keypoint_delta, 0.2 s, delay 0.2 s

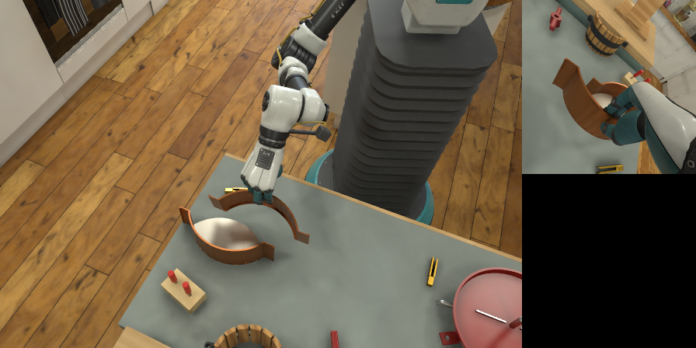R 19 831 530, 0 100 0, -39 0 -92, 0, tips 14 39 124, 23 52 126, 4 52 125, -10 43 56, -22 42 51. Base. Camera 940, 0 81 58, 100 0 0

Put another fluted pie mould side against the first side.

R438521518501500501499500502t502519493i498488495m500490495r500500500l500500500
